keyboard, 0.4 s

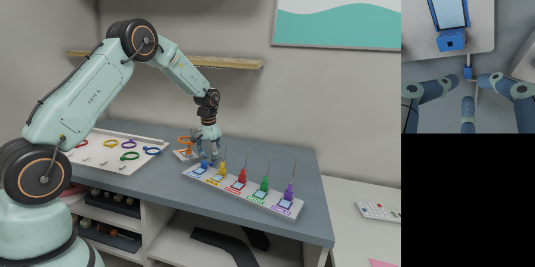R 62 440 920, 13 99 11, -30 -7 95, 27, tips 0 -22 146, 19 11 146, -19 11 146. Base. Camera 487, 1 35 94, 100 -4 0

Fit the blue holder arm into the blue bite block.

> d3 f18 w3 e1 j1
